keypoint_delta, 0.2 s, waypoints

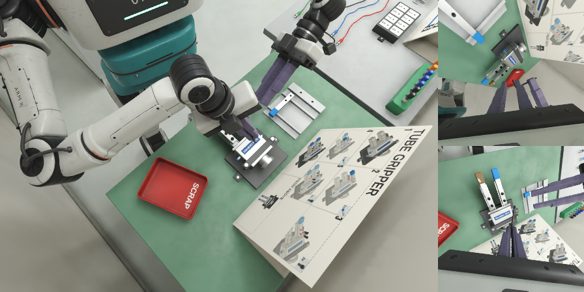R 94 538 230, 50 87 2, 83 -48 30, 4. L 130 546 338, -52 59 -62, 37 -50 -78, 24. Base. Camera 703, 2 94 34, 100 -3 0

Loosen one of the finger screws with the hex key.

R478504526466508459462516437 L501511507489500507531520497 B499500500
